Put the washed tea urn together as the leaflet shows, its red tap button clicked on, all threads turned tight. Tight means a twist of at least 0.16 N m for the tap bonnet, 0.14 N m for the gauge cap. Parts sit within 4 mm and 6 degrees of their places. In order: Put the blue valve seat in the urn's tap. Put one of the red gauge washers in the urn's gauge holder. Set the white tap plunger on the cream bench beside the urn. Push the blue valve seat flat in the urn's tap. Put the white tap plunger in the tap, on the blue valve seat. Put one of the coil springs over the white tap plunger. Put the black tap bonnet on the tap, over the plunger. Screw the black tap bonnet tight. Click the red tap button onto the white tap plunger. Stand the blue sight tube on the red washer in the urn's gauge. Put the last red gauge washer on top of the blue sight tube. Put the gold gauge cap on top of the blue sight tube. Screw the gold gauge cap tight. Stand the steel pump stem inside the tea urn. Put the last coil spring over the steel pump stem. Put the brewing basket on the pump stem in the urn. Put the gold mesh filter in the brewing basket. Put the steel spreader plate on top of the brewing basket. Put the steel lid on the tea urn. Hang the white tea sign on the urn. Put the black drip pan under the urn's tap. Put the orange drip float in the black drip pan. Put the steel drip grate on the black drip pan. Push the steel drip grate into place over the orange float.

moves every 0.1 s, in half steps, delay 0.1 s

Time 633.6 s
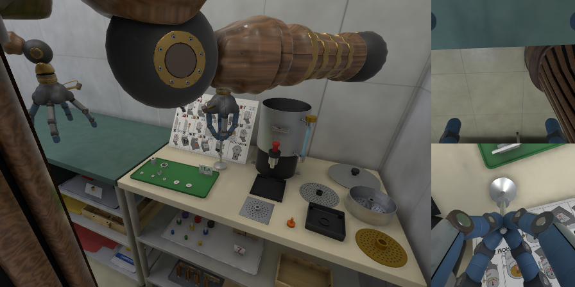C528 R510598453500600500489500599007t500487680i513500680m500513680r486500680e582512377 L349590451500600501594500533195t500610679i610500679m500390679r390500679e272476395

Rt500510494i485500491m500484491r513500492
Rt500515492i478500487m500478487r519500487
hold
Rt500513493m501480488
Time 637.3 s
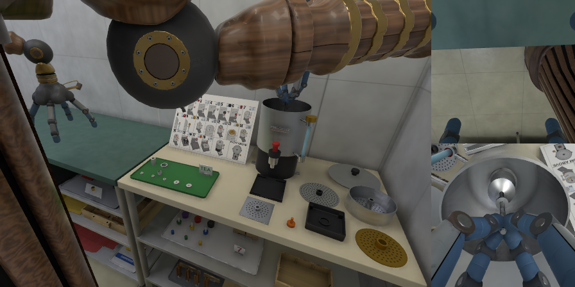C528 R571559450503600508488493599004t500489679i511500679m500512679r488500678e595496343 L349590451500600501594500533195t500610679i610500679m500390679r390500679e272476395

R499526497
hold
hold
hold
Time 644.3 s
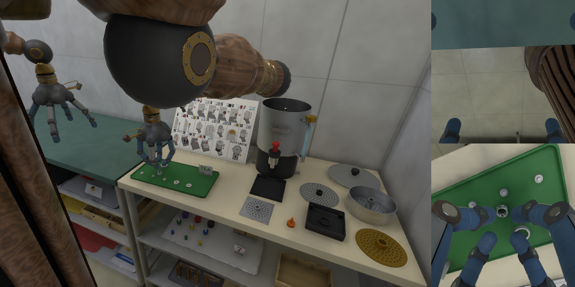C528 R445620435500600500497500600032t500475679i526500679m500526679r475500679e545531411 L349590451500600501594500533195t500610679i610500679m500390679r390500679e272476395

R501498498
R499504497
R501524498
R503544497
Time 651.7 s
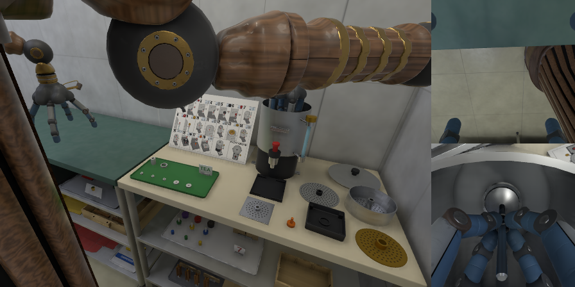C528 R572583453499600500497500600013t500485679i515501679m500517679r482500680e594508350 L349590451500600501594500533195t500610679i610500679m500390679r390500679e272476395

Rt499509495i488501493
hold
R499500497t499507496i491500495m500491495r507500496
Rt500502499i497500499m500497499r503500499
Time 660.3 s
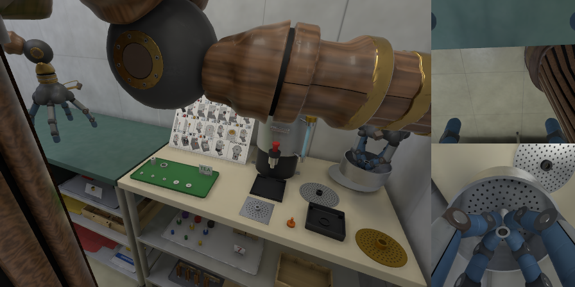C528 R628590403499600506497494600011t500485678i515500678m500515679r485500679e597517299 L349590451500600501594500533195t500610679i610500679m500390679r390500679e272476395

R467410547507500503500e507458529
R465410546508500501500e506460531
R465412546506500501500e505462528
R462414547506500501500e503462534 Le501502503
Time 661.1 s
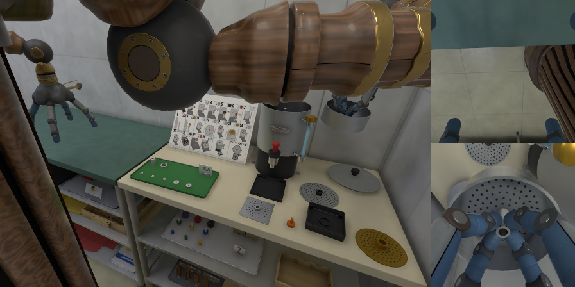C528 R611552426498599515498485599011t500485678i515500678m500515679r485500679e598498312 L349590451500600501594500533195t500610679i610500679m500390679r390500679e272476395

R430444552505500498500e498470545
R422454554503500497500e497470549
R417466551502500494500e495472552
R411476549503500493500e493474556
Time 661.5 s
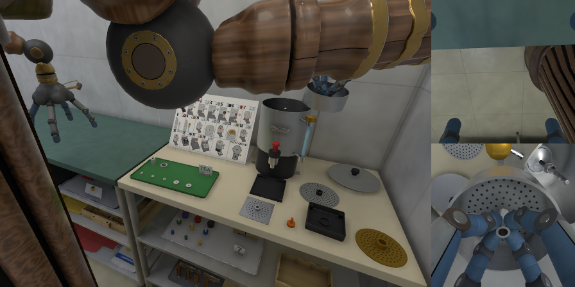C528 R595543438502598518497482598011t500485678i515500678m500515679r485500679e598491322 L349590451500600501594500533195t500610679i610500679m500390679r390500679e272476395

R408484547503500493500e492478560
R411492545501500494500e491482561
R418502539501500494500e490488559
R442520528e494500539
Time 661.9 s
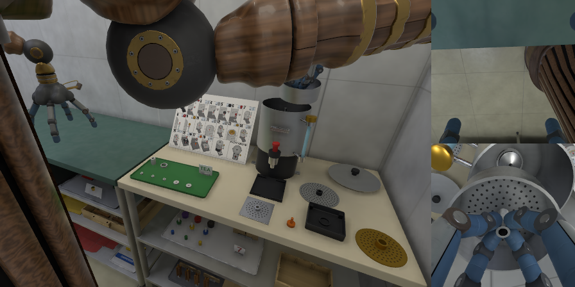C528 R575541448508598518497482598011t500485678i515500678m500515679r485500679e596487335 L349590451500600501594500533195t500610679i610500679m500390679r390500679e272476395

R468538513
R488546502502500501500
R499546497
R502526496
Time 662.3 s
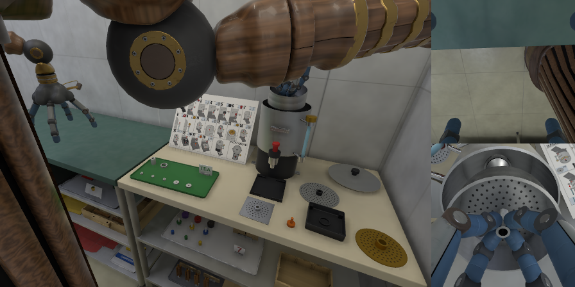C528 R571551450508598519496481598011t500485678i515500678m500515679r485500679e596491337 L349590451500600501594500533195t500610679i610500679m500390679r390500679e272476395

hold
hold
Rm499479487r522499487
R499498497
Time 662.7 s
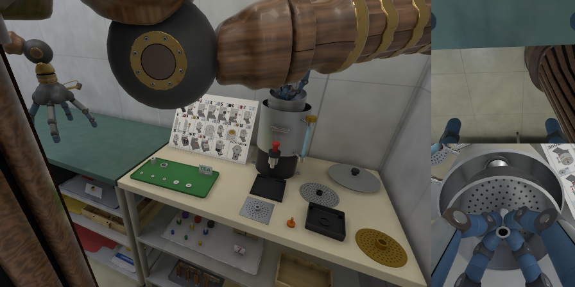C528 R571552450508598519496481598011t500485678i515500678m500515679r485500679e596492337 L349590451500600501594500533195t500610679i610500679m500390679r390500679e272476395

hold
hold
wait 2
R500498496
R502498494
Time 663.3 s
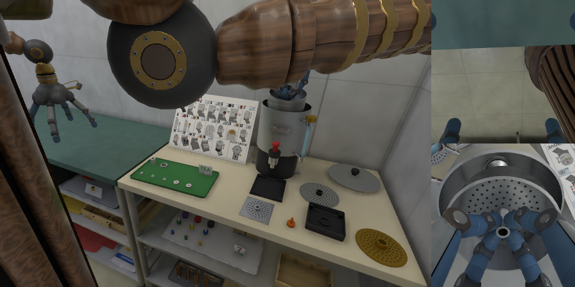C528 R571552450508598519496481598011t500485678i515500678m500515679r485500679e596492337 L349590451500600501594500533195t500610679i610500679m500390679r390500679e272476395

R502498496
hold
hold
R500504496501500498500
R500508496
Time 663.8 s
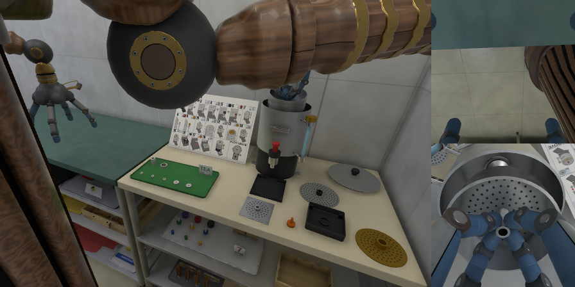C528 R571552450508598519496481598011t500485678i515500678m500515679r485500679e596493337 L349590451500600501594500533195t500610679i610500679m500390679r390500679e272476395

R500508496501500498500
R499506497
R500504500
R501502503
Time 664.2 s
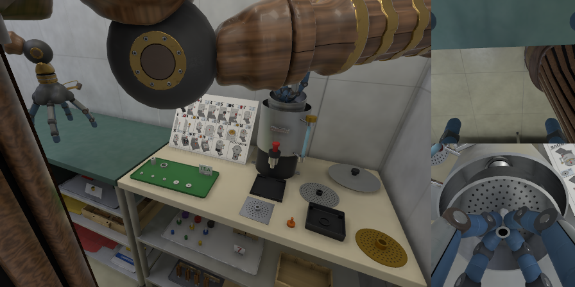C528 R571554450509598519496481598011t500485678i515500678m500515679r485500679e596494337 L349590451500600501594500533195t500610679i610500679m500390679r390500679e272476395

R503502503495500502500e497496518
R503502503489500504500e493494532
R503502508483500508500
R503504508481500509500
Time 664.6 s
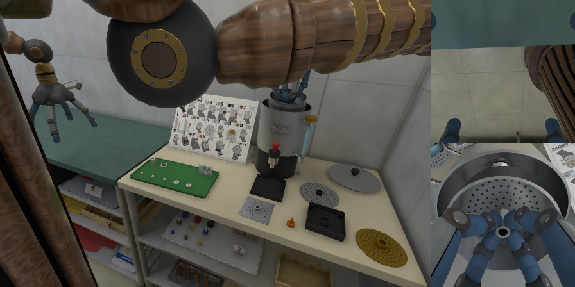C528 R572555451507599514497487599011t500485678i515500678m500515679r485500679e595493342 L349590451500600501594500533195t500610679i610500679m500390679r390500679e272476395

R502500505487500505500
hold
hold
hold
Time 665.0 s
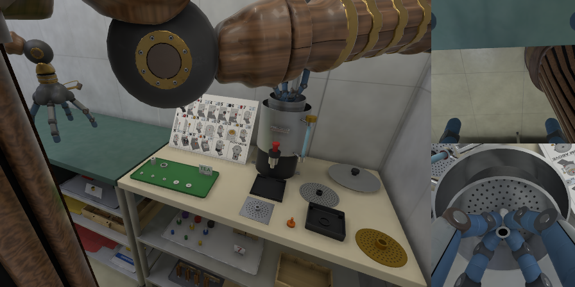C528 R572556452503600506497495600011t500485678i515500678m500515679r485500679e594493346 L349590451500600501594500533195t500610679i610500679m500390679r390500679e272476395

R501516498497500501500e497504512
R502538501492500503500e496514520
R503554503492500503500e497528523
R502560501e498534519
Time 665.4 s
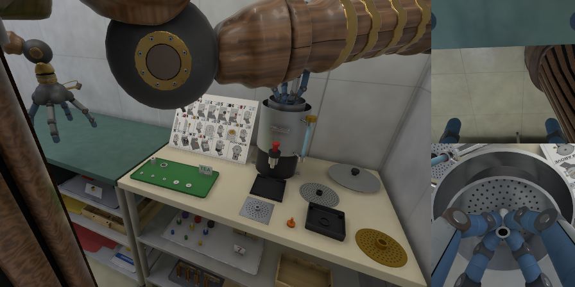C528 R572562452502600502497498600011t500485678i515500678m500515679r485500679e594496349 L349590451500600501594500533195t500610679i610500679m500390679r390500679e272476395

R501550498e500530511
R500534496500500500500e500524504
R500514496e499512508
Re498500504
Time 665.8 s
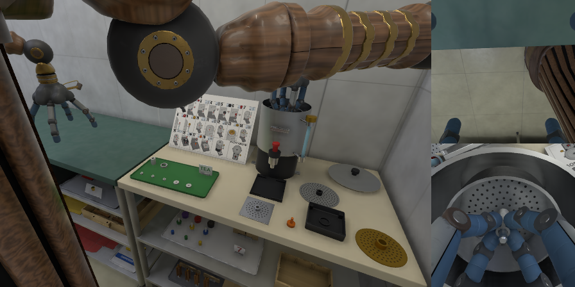C528 R572572453501600500497500600011t500485678i515500678m500515679r485500679e594501350 L349590451500600501594500533195t500610679i610500679m500390679r390500679e272476395

hold
R501498498
hold
hold
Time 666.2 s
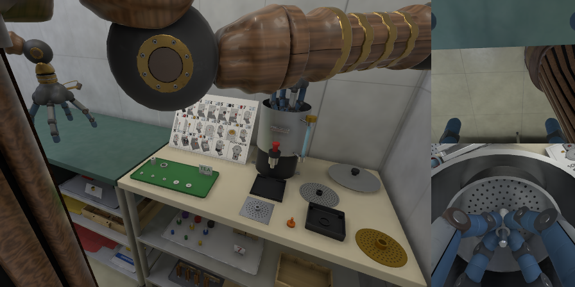C528 R572572453501600501497499600011t500485678i515500678m500515679r485500679e594500350 L349590451500600501594500533195t500610679i610500679m500390679r390500679e272476395

Rt500507496i489500494m499489494r512499494
R499498497t500501500i499500500m500499500r501500500
Rt500499500i501500500m500501500r499500500
Rt500499500i502500500m500502500r499500500
Rt500498499i502500499m500502499r498500499
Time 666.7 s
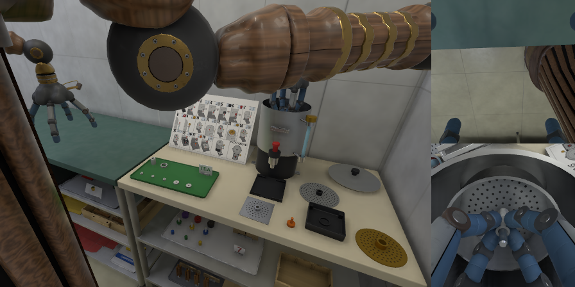C528 R572572453501600501497499600015t500483679i517500679m500517679r483500680e594500350 L349590451500600501594500533195t500610679i610500679m500390679r390500679e272476395

Rt500498499i502500499m500502499r498500499
Rt500495500i504500500m500504500r495500499
Rt500496500
hold
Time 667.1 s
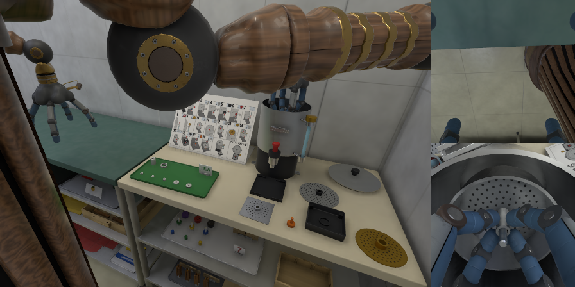C528 R572572453501600501497499600023t500479679i520500679m500521679r479500679e594500350 L349590451500600501594500533195t500610679i610500679m500390679r390500679e272476395

Ri502500500
hold
hold
R501474498t500494500i506500500m500506500r494500500
R501446498t500492500i508500500m500509500r492500500
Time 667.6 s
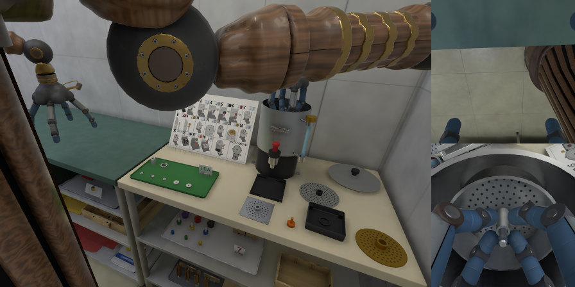C528 R572570453501600501497499600026t500477678i523500678m500522679r477500679e594499350 L349590451500600501594500533195t500610679i610500679m500390679r390500679e272476395

R500426496
R501418492e496458500
R509434478499500502500e500462485
R519458460
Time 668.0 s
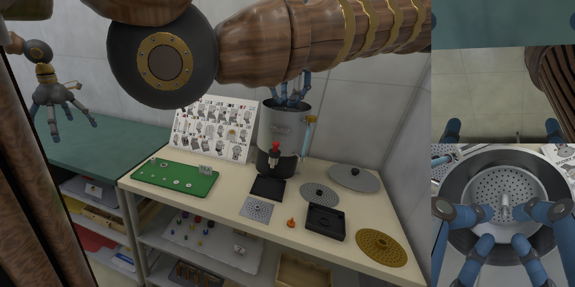C528 R573554451501600501497499600041t500470678i530500679m500530679r470500679e594491348 L349590451500600501594500533195t500610679i610500679m500390679r390500679e272476395

R533480434500500504500
R546494413499498506500
R550502404499498506500e516510407
R550504404e512510407
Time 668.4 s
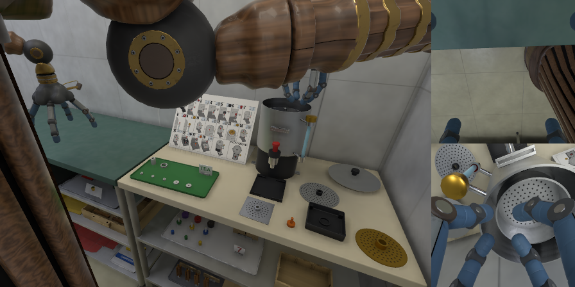C528 R582552434498600501496499600041t500470678i530500679m500530679r470500679e597492330 L349590451500600501594500533195t500610679i610500679m500390679r390500679e272476395

R547508405498500504500e507514412
R547514407498500506500e504520410
R547526411e500520415
R546538413499500502500e496526418
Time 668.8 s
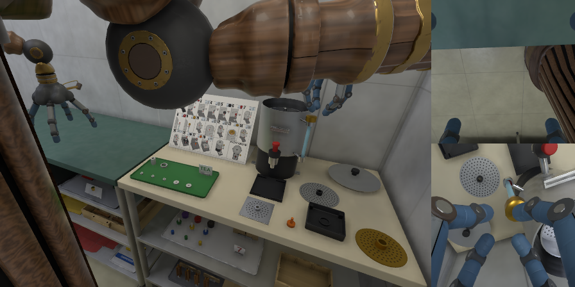C528 R593556413495600501496499600041t500470678i530500679m500530679r470500679e598496309 L349590451500600501594500533195t500610679i610500679m500390679r390500679e272476395

R542552418e494534428
R537562424e492536433
R535568428499500497500
R533570429
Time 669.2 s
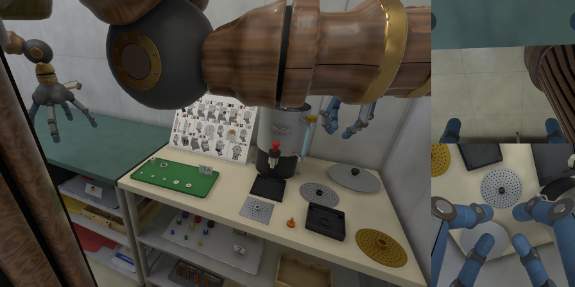C528 R602569396495600501496499600041t500470678i530500679m500530679r470500679e596504292 L349590451500600501594500533195t500610679i610500679m500390679r390500679e272476395

R531572433499500497500
R533574434e484532447
R533574434499502497500
R533572434500502496500
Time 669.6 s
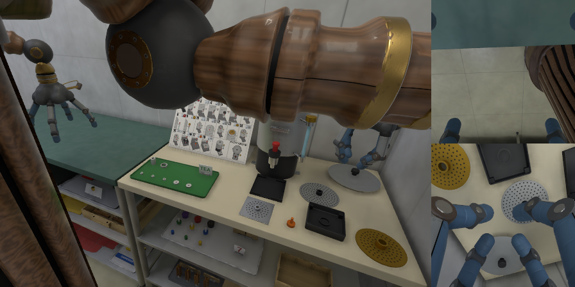C528 R609586382496600500496499600041t500470678i530500679m500530679r470500679e592513279 L349590451500600501594500533195t500610679i610500679m500390679r390500679e272476395

R530574435
R530574435500500496500e478532456
R533574434
R533572434
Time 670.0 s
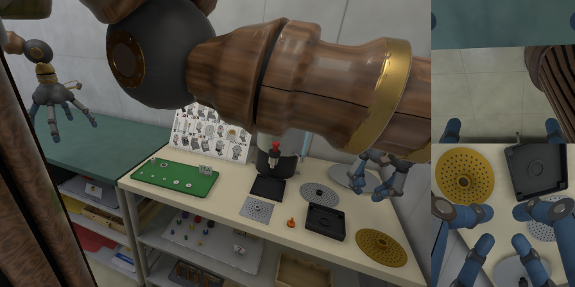C528 R617603367498600501496499600041t500470678i530500679m500530679r470500679e586521268 L349590451500600501594500533195t500610679i610500679m500390679r390500679e272476395

R532572435499502497500
R529568438
R524554449500500496500e483518478
R515538465
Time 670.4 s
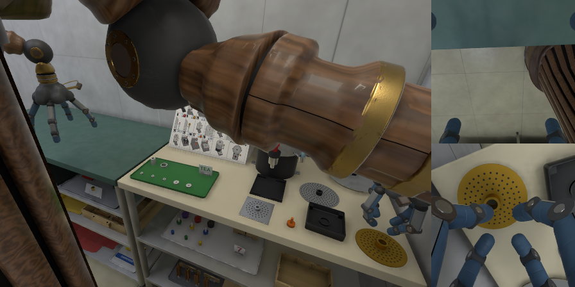C528 R624619354499600500497500600041t500470678i530500679m500530679r470500679e581528261 L349590451500600501594500533195t500610679i610500679m500390679r390500679e272476395

R508518482
hold
hold
hold
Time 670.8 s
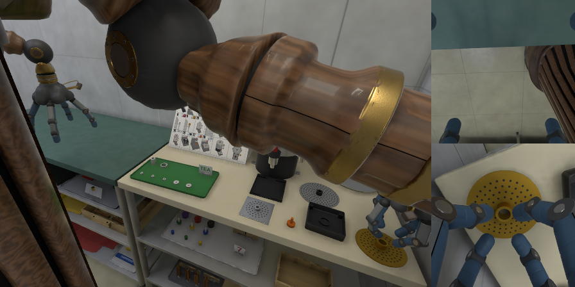C528 R625621352500600500497500600041t500470678i530500679m500530679r470500679e580529260 L349590451500600501594500533195t500610679i610500679m500390679r390500679e272476395

hold
hold
R497496501
hold
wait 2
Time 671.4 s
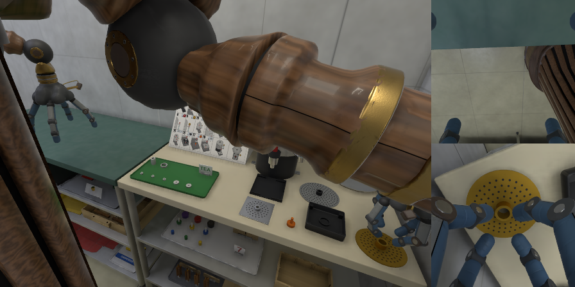C528 R625621352500600500497500600041t500470678i530500679m500530679r470500679e580529260 L349590451500600501594500533195t500610679i610500679m500390679r390500679e272476395

R498522499
R498546499
R498552499
R498544499
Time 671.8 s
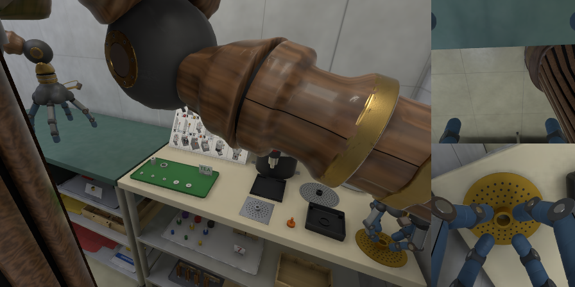C528 R625629352500600500497500600041t500470678i530500679m500530679r470500679e580534261 L349590451500600501594500533195t500610679i610500679m500390679r390500679e272476395

R498524499500500500500
R498506499
hold
hold
Rt500502500i498500500m500497500r503500500
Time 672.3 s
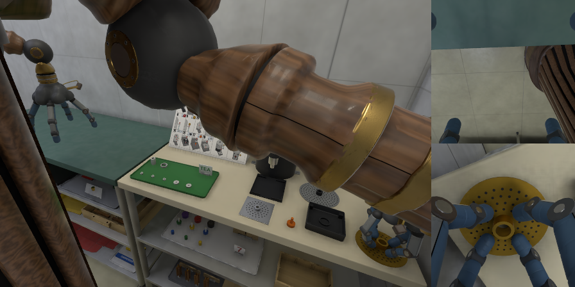C528 R625632352500600500497500600041t500470678i530500679m500530679r470500679e580536262 L349590451500600501594500533195t500610679i610500679m500390679r390500679e272476395

Rt500504500i496500500m500495500r505500500
hold
Rt500504500i496500500m500495500r505500500
Rt500504500i495500500m500495500r505500500
Rt500504500m500495500r505500500
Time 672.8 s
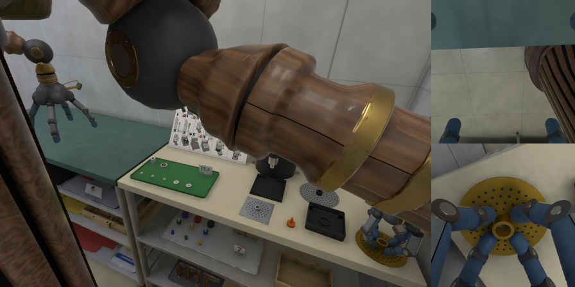C528 R625632352500600500497500600031t500475678i526500679m500525679r475500679e580536262 L349590451500600501594500533195t500610679i610500679m500390679r390500679e272476395

Rt500504500i495500500m500495500r505500500
Rt500504500i495500500m500494500r506500500
Rt500502499i497500498m500496498r504500498
Rt500507496i489500494m500489493r511500493
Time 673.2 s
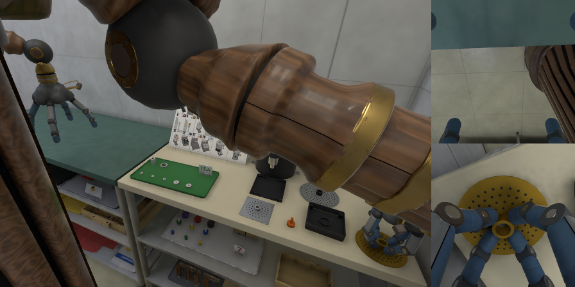C528 R625632352500600500497500600025t500477679i523499680m500521680r478500680e580536262 L349590451500600501594500533195t500610679i610500679m500390679r390500679e272476395

Rt500512493i482501489m500481488r518500488
Rt500513492i480501488m500480488r520500488
R498498499i481501489
Rm499481489
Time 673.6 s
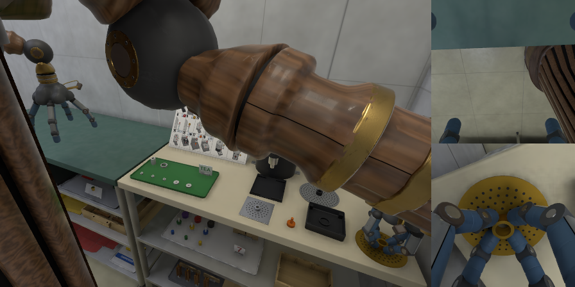C528 R625632352500600500497500600022t500479678i521499678m501520678r480500678e580536262 L349590451500600501594500533195t500610679i610500679m500390679r390500679e272476395

Rt500512494
hold
hold
R497474501
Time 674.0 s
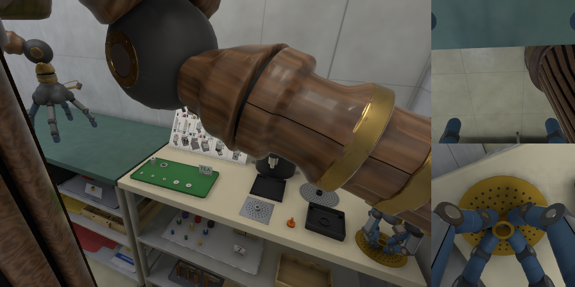C528 R625632352500600500497500600022t500479678i521499678m501520678r480500678e580536262 L349590451500600501594500533195t500610679i610500679m500390679r390500679e272476395

R496446505e506470496
R488424517504500502500e510458498
R479412533506500502500
R475410544507500503500
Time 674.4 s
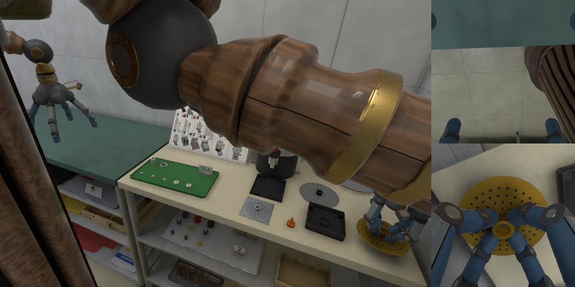C528 R622617357499600502497498600022t500479678i521499678m501520678r480500678e581528261 L349590451500600501594500533195t500610679i610500679m500390679r390500679e272476395

R472412551509500504500
R469416552511500505500e513470514
R469416552511500505500t500512493m498481489r519499489
R469416552511500505500
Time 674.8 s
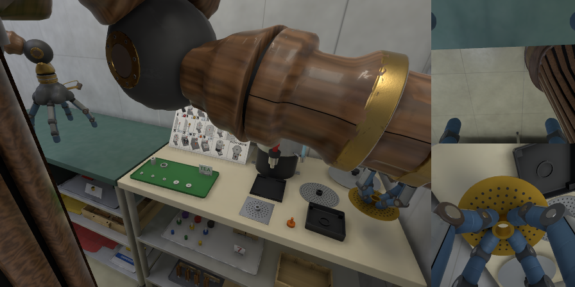C528 R616598369497599510497490599022t500479678i521499678m500520678r480500678e584522263 L349590451500600501594500533195t500610679i610500679m500390679r390500679e272476395

R468418554509500504500
R467420556509500504500e517472527
R467420557509500504500e517470527
R467420557509500504500e518472534
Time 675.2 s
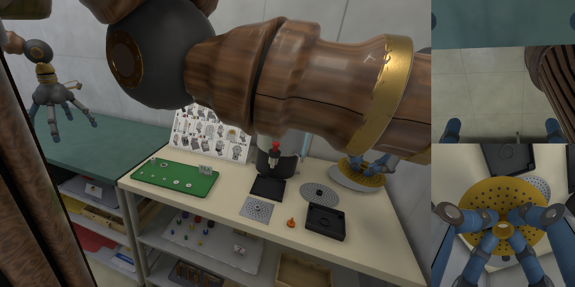C528 R609580382494598516498483599022t500479678i521499678m500520678r480500678e587516269 L349590451500600501594500533195t500610679i610500679m500390679r390500679e272476395

R467422557509500504500e518474538
R464426563510500502500e518472538
R463430567508500501500e520472545
R459434570506500501500i481502490r518498490e520470554
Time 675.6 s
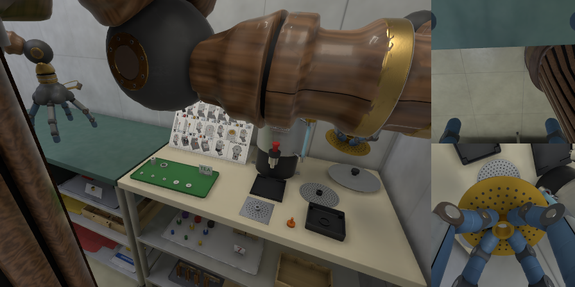C528 R601564396493597522498478597022t500479678i521499678m500520678r480500678e592509278 L349590451500600501594500533195t500610679i610500679m500390679r390500679e272477395

R459440574507500499500e520466561
R455452579503500497500
R452460582502500496500
R450470585501500494500
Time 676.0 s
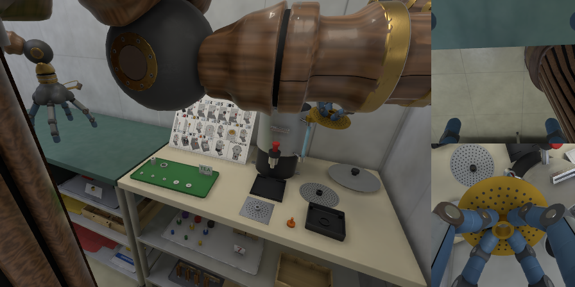C528 R592553414495597524498476597022t500479678i521500678m500520678r480500678e596501294 L349590451500600501594500533195t500610679i610500679m500390679r390500679e272476395

R451478588499502493500e514468595
R451482590497502492500e509464602
R449488589498500490500e502464607
R449490589496500489500e496468611
